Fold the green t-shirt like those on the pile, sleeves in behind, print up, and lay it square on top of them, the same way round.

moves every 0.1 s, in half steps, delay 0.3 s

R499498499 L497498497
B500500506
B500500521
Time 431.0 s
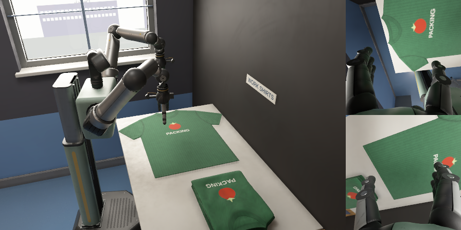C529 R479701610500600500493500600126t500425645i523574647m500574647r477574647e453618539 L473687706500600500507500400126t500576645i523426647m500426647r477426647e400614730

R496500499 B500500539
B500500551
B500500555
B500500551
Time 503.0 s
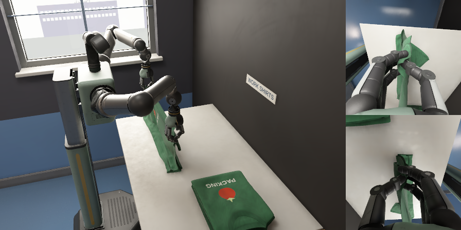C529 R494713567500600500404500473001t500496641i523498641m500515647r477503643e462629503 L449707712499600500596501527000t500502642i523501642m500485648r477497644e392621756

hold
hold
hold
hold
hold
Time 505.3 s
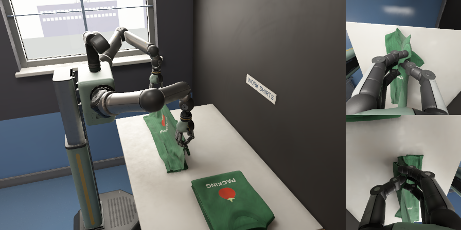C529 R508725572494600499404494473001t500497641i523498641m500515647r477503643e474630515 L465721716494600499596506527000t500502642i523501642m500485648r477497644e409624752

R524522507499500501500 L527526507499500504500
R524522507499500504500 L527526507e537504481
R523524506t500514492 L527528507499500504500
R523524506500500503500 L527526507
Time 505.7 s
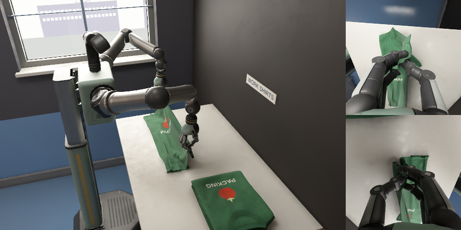C529 R513730573491600498404491473001t500497641i523498641m500515647r477503643e478631521 L471727718491600498596509527000t500502642i523501642m500485648r477498644e416627750

R523522506499500504500 L524526507500500503500e533526491
R523522506499500504500m500482493 L524526507499500504500e534536492
R523522506499500504500 L527528507499500504500
R523522506499500504500 L527526507499498504500
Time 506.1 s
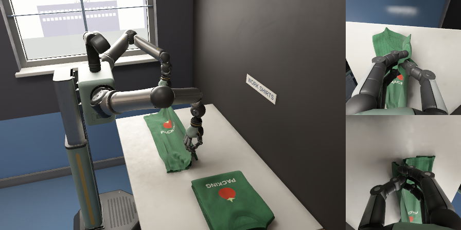C529 R519735575488599497404487473001t500497641i523498641m500515648r477503643e483634527 L477733720488599497596512527000t500502642i523501642m500485648r477498644e423629747

R523522506499500504500 L527526507499498504500
R523522506499500504500t500514492 L525526506497500506500
R523522506497500506500 L525526506497500506500
R523524506497500506500 L527526507499500504500
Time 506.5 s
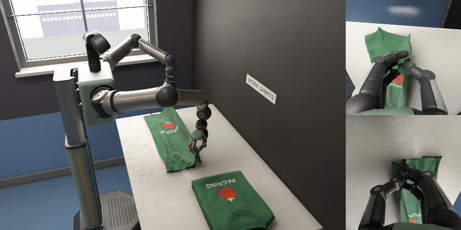C529 R524741577484599496405483473001t500497641i523498641m500515648r477503643e487637534 L483740722484599496595516527000t500502642i523501642m500485648r477498644e431635744

R523524506499500504500r500494498 L527528507500500506500
R523522506499500504500 L527528507498500507500
R521522505498500507500e519536546 L525526506499500504500
R520524506498500507500i500499500 L524526507499500504500
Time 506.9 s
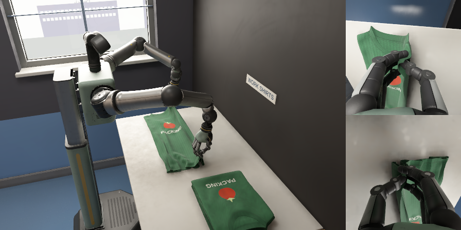C529 R529746578479598494406478474001t500497641i523498641m500515648r477503643e492641543 L489746724480598494594521527000t500502642i523501642m500485648r477498644e439640738

R520526506499500504500 L524530507497500506500
R520526506499500504500 L524530507498500507500
R518524504497500506500m500481493 L521526505500500506500
R516520504497500506500t500515492 L518522504499500504500
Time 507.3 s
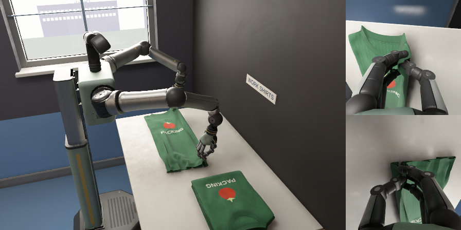C529 R534751580474596493407473474001t500497641i523497642m500515648r477502644e495648552 L495752725475597493593526526000t500502642i523501642m500485648r477498644e447646731

R514514506 L517520506
R513510504499500501500 L516516504500498503500
R510508502i500499500r500494497 L511510503
R507506502t500515491m500480493 L508506500
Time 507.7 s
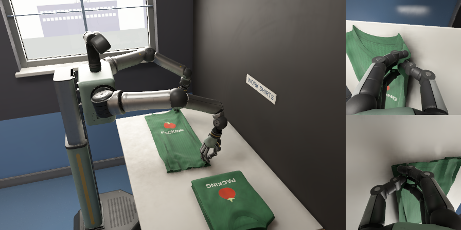C529 R539757581470595492408469474001t500497641i523497641m500516648r477502644e497654563 L500758727471595492592531526000t500502642i523501642m500485648r477498644e454653722

R503504500500500500500r500493497 L504502501500500500500
R500500500 L501500501
hold
R497498500m500480492
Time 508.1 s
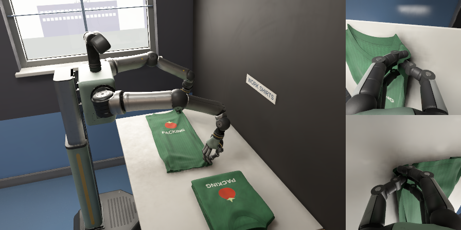C529 R541759582470595491409468475001t500498641i523496642m500516648r477502644e497657568 L503761728469595491591532526000t500502642i523501642m500485648r477498644e457658716

hold
hold
hold
hold
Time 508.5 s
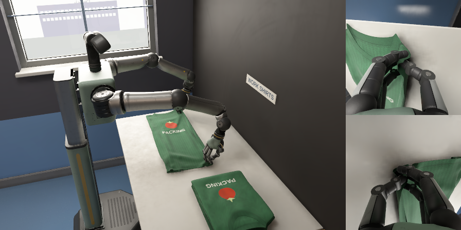C529 R542759582470595491409468474000t500498641i523496641m500516648r477502644e497658569 L503761728469595491591532526000t500502642i523501642m500485648r477498644e457658716

R494500497 L493498498
hold
R493498498
L494498500499500501500
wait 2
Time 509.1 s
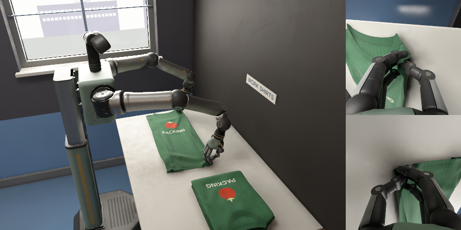C529 R542759582470595491409468474000t500498641i523496641m500516648r477502644e497658568 L503761728469595491591532526000t500502642i523501642m500485648r477498644e457658716

hold
hold
hold
hold
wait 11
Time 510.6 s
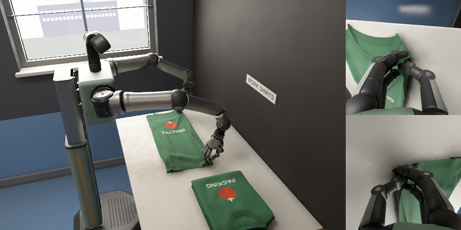C529 R542759582470595491409468474000t500498641i523496641m500516648r477502644e497657568 L503761728469595491591533526000t500502642i523501642m500485648r477498644e457658716

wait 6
R497498500 L496500499501500499500
R499498501503500500500t500510494i500502501m500482493r500496498 L496500499501502496500t500489494i500499500m500517494r500503499
R500498503501500499500t500498500i500510504m500491496r500505501 L499498499t500502500i500492503m500509497r500495502
R501498501501502496500t500492503i500513505m500493498r500507502 L500498500501500496500t500508503i500490504m500506498r500493503
R501498501t500487503i500515504m500497498r500511502 L501498499501500496500t500513503i500487504m500502498r500489502
R503498500501500496500t500489504i500511503m500495498r500507502 L501496501501500496500t500510503i500491503m500505498r500493502
R503498500t500488503i500512502m500499498r500506501 L501496501501500496500t500512502i500493501m500500499r500494501
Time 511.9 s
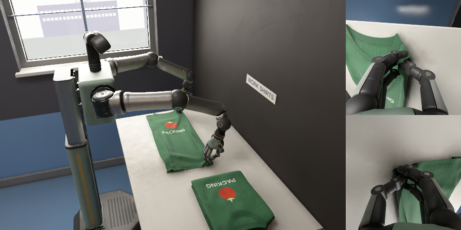C529 R542759582470595492408469474001t500497642i523500643m500515648r477504645e497657567 L504761728471595492592530525001t500503642i523498644m500485648r477496645e456657718

R503496500501500496500i500505501r500502500 L501498501501500496500t500505501i500498500m500500499r500498500
R503498503501500496500t500493500i500504500m500505500r500504500 L503498500501500496500t500505500i500496500m500495500r500496500
R504498501501500496500t500500499i500499500m500503501r500502500 L503498500t500500499i500499500m500497501r500499500
R503498500501500496500t500499499i500502499m500505500r500505500 L503496500500500497500t500503500i500495500m500495501r500496500
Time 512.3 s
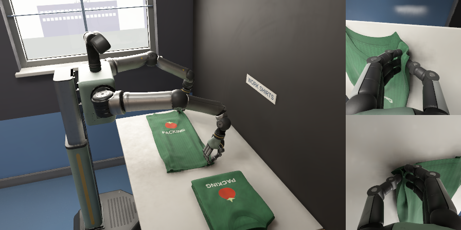C529 R544759582473596493408472474009t500484645i523515647m500512646r477513647e497657566 L505761728474596493593527526009t500515645i523487647m500488646r477487647e455656719

R503496500500500494500t500500499m500502500r500502500 L501498501500500494500t500501500i500498500m500498500r500498500
R501496501t500496500i500505500m500505500r500505500 L501498501t500504500i500495500m500495500r500495500
R503498503501500496500t500499500i500502500m500502500r500502500 L501498501501500496500t500501500i500499500m500499500r500498500e503512500
R503500503501500496500t500496500i500504500m500505500r500505500 L503498500501500496500t500504500i500496500m500496500r500496500e503514500
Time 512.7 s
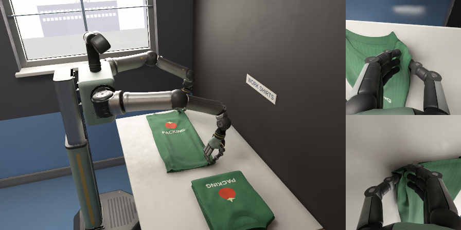C529 R545759583476597494407475474017t500481645i523516647m500516646r477516647e497656565 L506760729476597494593525526016t500518645i523484647m500484647r477484647e454656721

R503496500501500496500t500498500i500502500m500502500r500502500 L500496500501500496500t500501500i500499500m500499500r500499500e499508501
R501490499501500496500t500495500i500505500m500505500r500505500 L500488500501500496500t500505500i500496500m500495500r500496500e499500501
R499482499501500496500t500493500i500507500m500507500r500507500 L497480500501500496500t500507500i500493500m500493500r500493500
R494470500502500493500t500490500i500510500m500510500r500510500 L496470499502500493500t500510500i500490500m500490500r500490500
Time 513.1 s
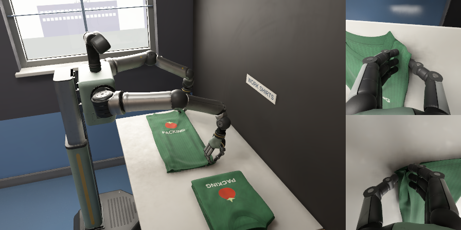C529 R547759584479598494406478474023t500479645i523520646m500520646r477520647e497656563 L507760729479598494594522526022t500520645i523481647m500481647r477481647e454656722

R494458500503500492500t500488500i500511500m500511500r500511500 L496458499503500492500t500512500i500488500m500489500r500488500
R493454498503500492500t500487500i500512500m500512500r500512500 L493454498502500490500t500513500i500488500m500488500r500488500
R490458498502500490500t500490500i500510500m500509500r500509500 L489458497502500490500t500512500i500489500m500489500r500489500
R487462498502500490500t500493500m500506500r500506500 L489462497503500492500t500508500
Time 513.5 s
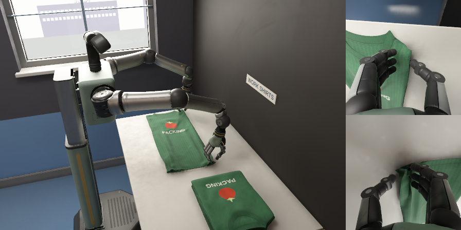C529 R547754584483598496405482473039t500471645i523528647m500528647r477528647e496650557 L508756729483599496595517526036t500527645i523473647m500473647r477473647e450651727

R487464498503500492500i500503500 L487464496503500492500
R489472497503500494500 L490472496502500493500
R492480500501500496500 L492482497501500496500
R494490500
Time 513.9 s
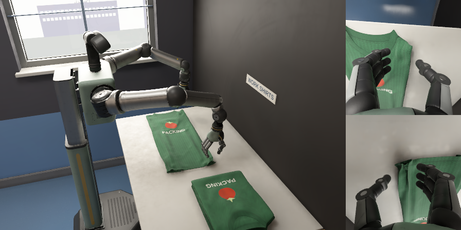C529 R546745583490599497404490473059t500461645i523538647m500538647r477538647e493643548 L507747728490600498596510527059t500539645i523462647m500462647r477462647e443644735

L497496500
hold
hold
R496498504500498500500t500498500i500502500m500502500r500502500 L492498494500498500500t500502500i500499500m500498500r500499500
